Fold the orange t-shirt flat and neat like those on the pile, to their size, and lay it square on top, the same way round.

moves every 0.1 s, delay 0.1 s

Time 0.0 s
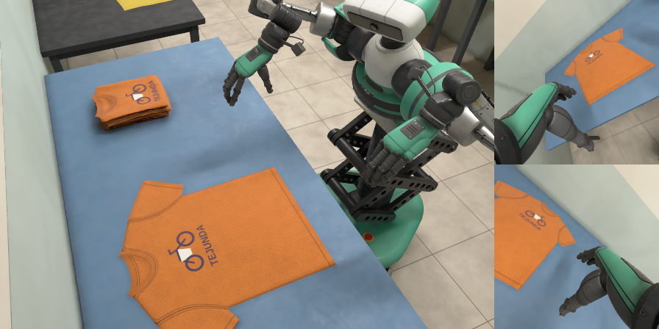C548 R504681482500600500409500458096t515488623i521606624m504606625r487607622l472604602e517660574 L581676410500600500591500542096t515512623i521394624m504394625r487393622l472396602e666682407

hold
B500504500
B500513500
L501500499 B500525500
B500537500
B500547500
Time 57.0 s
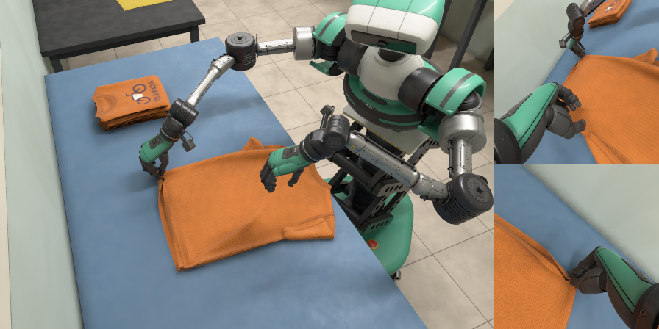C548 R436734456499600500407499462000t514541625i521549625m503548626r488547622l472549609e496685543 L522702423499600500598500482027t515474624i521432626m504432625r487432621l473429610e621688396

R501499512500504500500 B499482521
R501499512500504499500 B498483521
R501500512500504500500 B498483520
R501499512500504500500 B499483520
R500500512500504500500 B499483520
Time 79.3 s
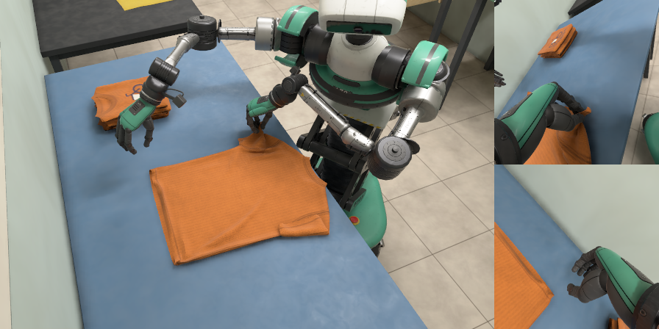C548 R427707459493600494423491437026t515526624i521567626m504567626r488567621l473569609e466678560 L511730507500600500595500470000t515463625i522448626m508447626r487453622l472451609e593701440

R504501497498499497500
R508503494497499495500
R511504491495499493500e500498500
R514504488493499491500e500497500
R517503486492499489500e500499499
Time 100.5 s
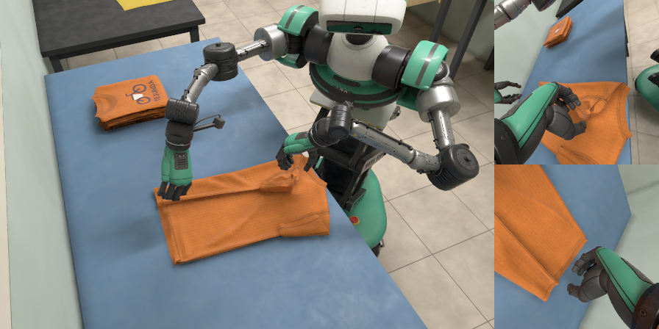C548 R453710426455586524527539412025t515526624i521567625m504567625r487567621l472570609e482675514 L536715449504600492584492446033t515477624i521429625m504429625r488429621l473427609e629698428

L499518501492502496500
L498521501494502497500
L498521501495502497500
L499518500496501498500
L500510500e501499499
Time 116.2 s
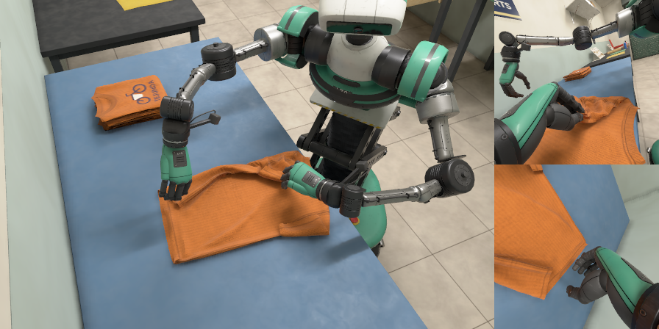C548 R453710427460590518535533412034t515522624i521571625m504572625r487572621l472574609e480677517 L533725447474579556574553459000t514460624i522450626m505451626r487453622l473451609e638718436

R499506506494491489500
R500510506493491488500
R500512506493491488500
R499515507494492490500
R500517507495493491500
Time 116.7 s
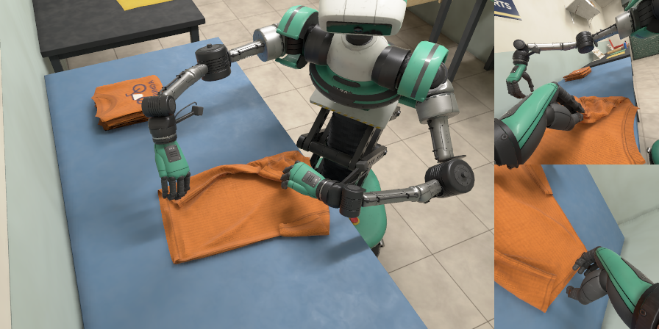C548 R453714429477597501554514417035t515522624i521572625m504572625r487572621l472574609e476682523 L533725447474579556574553459000t514460624i522450626m505451626r487453622l473451609e638718436

R501519506496495492500
R501521505497496494500
R500520505498497496500
R501519504499498498500
R501518503
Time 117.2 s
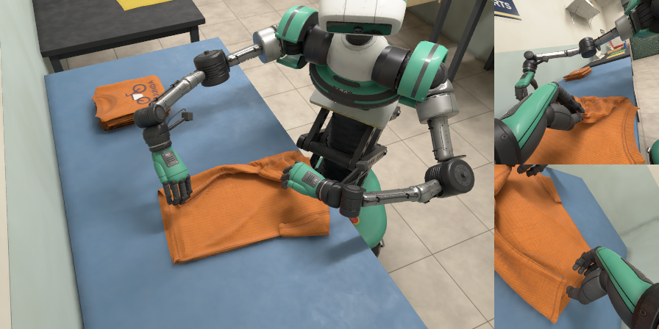C548 R454725432490599493563501422035t515522624i521572625m504572625r487572621l472574609e474690527 L533725447474579556574553459000t514460624i522450626m505451626r487453622l473451609e638718436

R501518503
R501517502
R501515502
hold
R500502501
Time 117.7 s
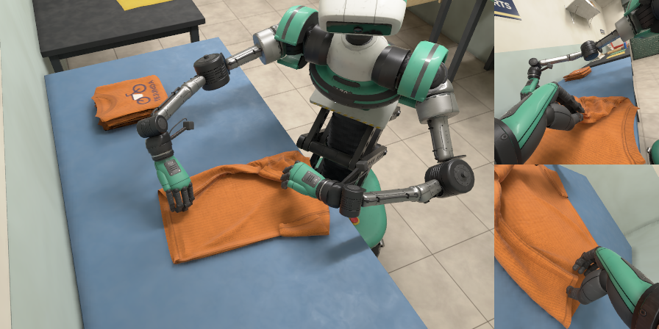C548 R454734433490599492563500423035t515522624i521572625m504572625r487572621l472574609e474695529 L533725447474579556574553459000t514460624i522450626m505451626r487453622l473451609e638718436

hold
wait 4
R500500500t500506500i500495500m500495500r500495500l500494500
R500501500
Rt500506500i500495500m500495500r500495500l500495500
Rt500505500i500495500m500495500r500495500l500495500
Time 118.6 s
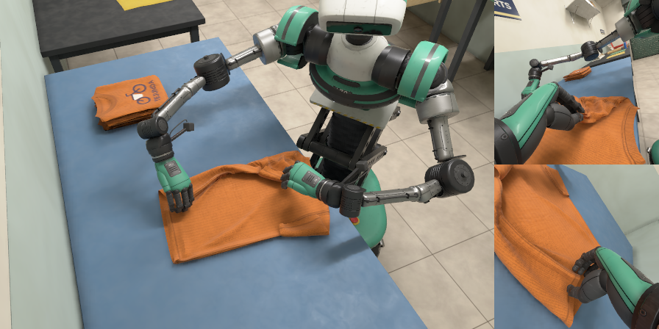C548 R454735433490599492563500422028t515526625i521568625m504568625r487569621l472570609e474695529 L533725447474579556574553459000t514460624i522450626m505451626r487453622l473451609e638718436

Rt500505500i500495500m500495500r500495500l500495500
Rt500505500i500495500m500495500r500495500l500495500
Rt500505500i500495500m500495500r500495500l500495500
Rt500505500i500495500m500495500r500495500l500495500
Rt500505500i500495500m500495500r500495500l500495500
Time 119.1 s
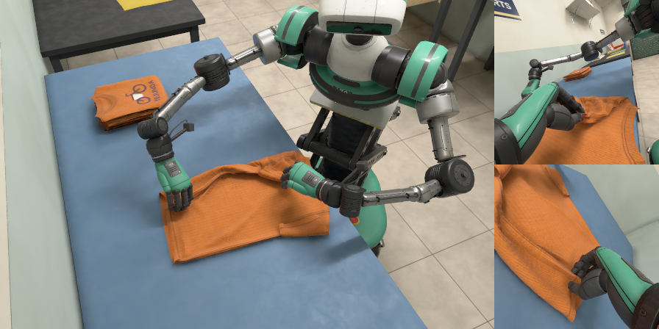C548 R454735433490599492563500422015t515531625i521562625m504562625r487562621l472563609e474695529 L533725447474579556574553459000t514460624i522450626m505451626r487453622l473451609e638718436

Rt500506500i500494500m500495500r500495500l501495500
Rt500506500i500494500m500495500r500495500l501495500
Rt500507500i500494500m500494500r500495500l500495500
Rt500509499i500493499m500494499r500495500l500495500
Rt500507499i500492498m500493499r500495500l500495500
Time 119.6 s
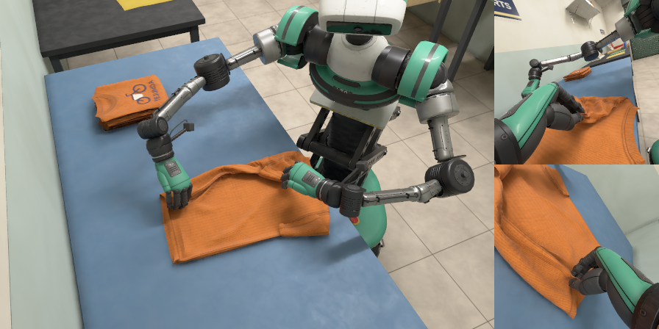C548 R454735433490599492563500422003t515537626i521555626m504555626r487554622l473555609e474695529 L533725447474579556574553459000t514460624i522450626m505451626r487453622l473451609e638718436

Rt501513496i499491497m501496498r500495500l500496500
Rt503530487i498483493m501491495
Rt505544476i497475488m502487492
Rt506548472i497473486m501486492
hold
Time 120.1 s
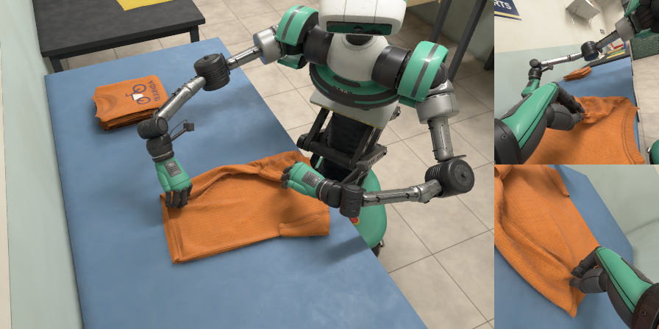C548 R454735433490599492563500422000t515539626i520553626m505552626r487547622l472549609e474695529 L533725447474579556574553459000t514460624i522450626m505451626r487453622l473451609e638718436

Rt505546473
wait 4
R499497500
R498493500
R496491500
R495492500
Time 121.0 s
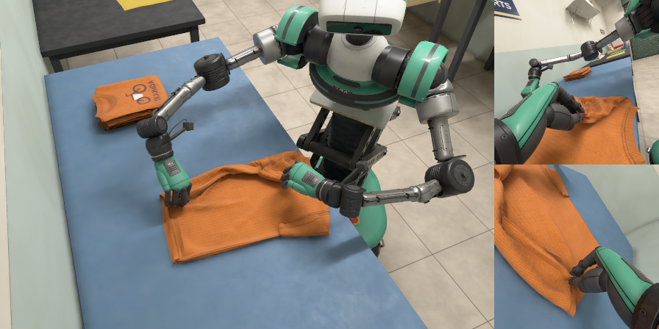C548 R454733433490599492563500422000t517540626i522553626m509553626r487547622l472549609e474695529 L533725447474579556574553459000t514460624i522450626m505451626r487453622l473451609e638718436

R494494501500502500500
R493496500500505500500e498494502
R493497500500507500500
R494498501500507500500
R495499501500506500500
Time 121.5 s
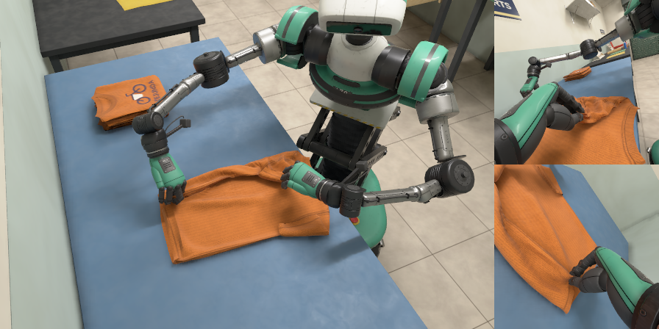C548 R451731433490599493558500419000t517540626i522553626m509553626r487547622l472549609e473692529 L533725447474579556574553459000t514460624i522450626m505451626r487453622l473451609e638718436

R496499500500506500500
hold
R499500500
hold
hold
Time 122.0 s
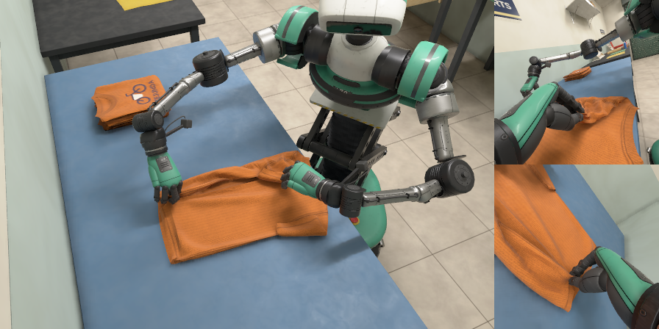C548 R449731433490599494552500415000t517540626i522553626m509553626r487547622l472549609e473692530 L533725447474579556574553459000t514460624i522450626m505451626r487453622l473451609e638718436

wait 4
Rt504540478i496477489m496488493r500503500l500502501
Rt501518491i498497498m495500497r499511501l499510501
Rt499493498i499511499m498512499r500516501l499516501
Rt499484499i499515499m499513499r500516500l500519500
Rt500480500i499515498m499515500r501509499l501511499
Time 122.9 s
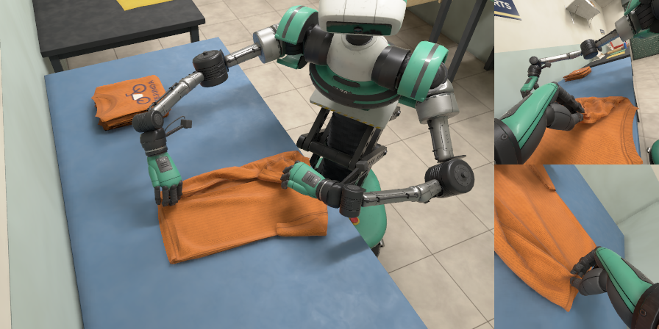C548 R449731433490599494552500415005t515539623i521559626m505559625r487560622l471561610e473692530 L533725447474579556574553459000t514460624i522450626m505451626r487453622l473451609e638718436

Rt500487501i500509500m499508501r500507499l501507499
Rt500496501i500502500m500503501l501503499
Rr500503500
Rt500502500
hold
hold
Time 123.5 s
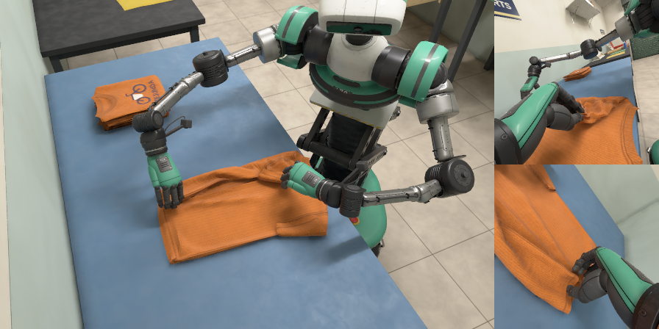C548 R449731433490599494552500415029t515525624i521569625m504569626r487569621l473572609e473692530 L533725447474579556574553459000t514460624i522450626m505451626r487453622l473451609e638718436

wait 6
R500501499t500503500i500497500m500496500r500497500l500497500
R501503498t500505500i500496500m500494500r500495500l500495500
R501504497t500505500i500495500m500494500l500495500
R500503497t500505500i500495500m500494500r500495500l500495500
Rt500504500i500495500m500494500r500495500l500495500
Rt500504500i500495500m500494500r500495500l500495500
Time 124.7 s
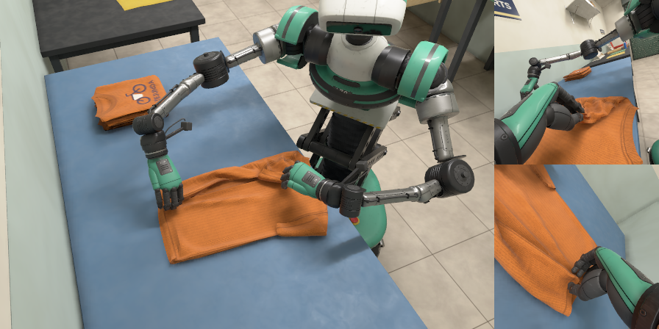C548 R449732432490599494552500415018t515530624i521564625m504562626r487564621l472566609e474693529 L533725447474579556574553459000t514460624i522450626m505451626r487453622l473451609e638718436

Rt500504500i500495500m500494500r500495500l500495500
Rt499504500i500495500m500494500r500495500l500495500
Rt499505500i500495500m500494499r500495500l500495500
Rt500505500i500495500m500494499r500495500l500495500
Rt500505500i500495500m500494500r500495500l500495500
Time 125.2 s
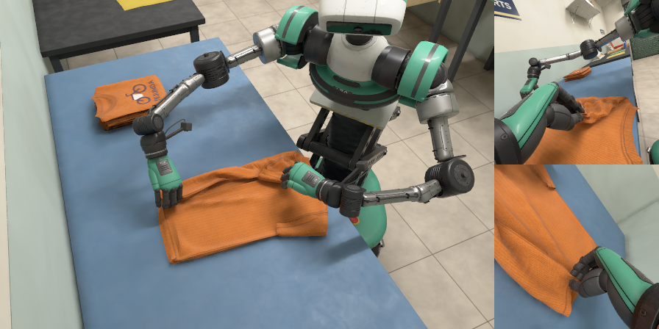C548 R449732432490599494552500415003t515536625i521556626m504553626r487556622l472558609e474693529 L533725447474579556574553459000t514460624i522450626m505451626r487453622l473451609e638718436

Rt500506500i500494500r500495500l500495500
Rt500507500i500494499r500495500l500495500
Rt500508499i500494498r500496500l501496500
Rt502521492i499489496m501493496
Rt504536482i497480491m501489493
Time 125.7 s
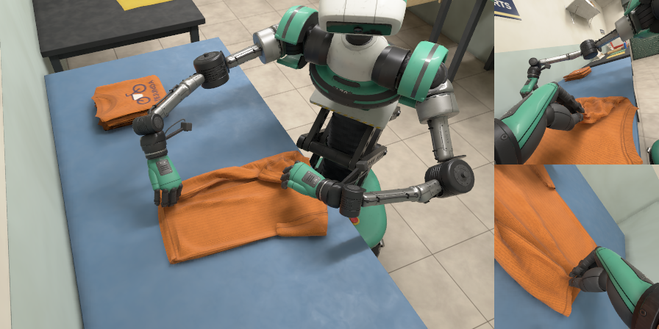C548 R449732432490599494552500415000t515538626i521552626m504549627r487549622l472551609e474693529 L533725447474579556574553459000t514460624i522450626m505451626r487453622l473451609e638718436

Rt506546472i496474487m501485491
hold
hold
Rt506543473
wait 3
R498496501
R496493501
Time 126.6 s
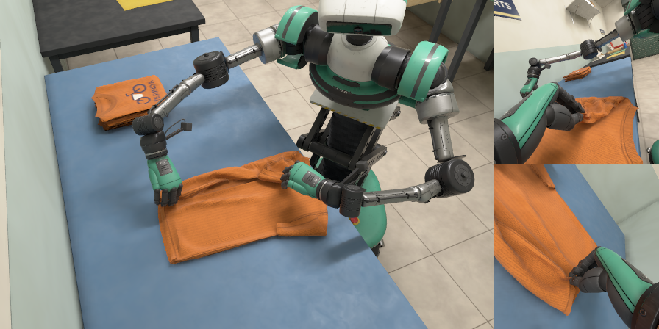C548 R449732432490599494552500415000t516541625i522552626m504547626r487547622l473549609e474693529 L533725447474579556574553459000t514460624i522450626m505451626r487453622l473451609e638718436

R494493501
R494495500499501501500
R494496500499503502500
R494497501498505503500
R495498501498506504500
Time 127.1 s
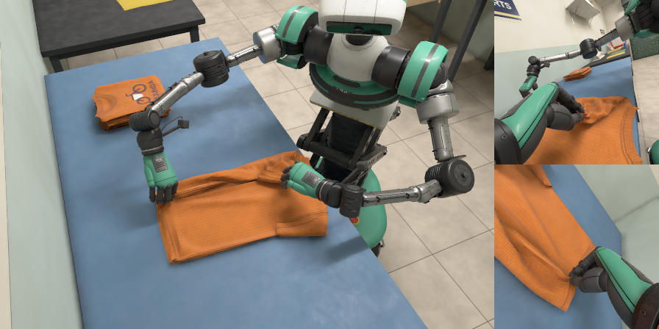C548 R446729432488599493550500413000t516541625i522552626m504547626r487547622l473549609e474691529 L533725447474579556574553459000t514460624i522450626m505451626r487453622l473451609e638718436

R496499500497507505500
R498499500497506504500
R500500500498505503500
R500500500499503502500
hold
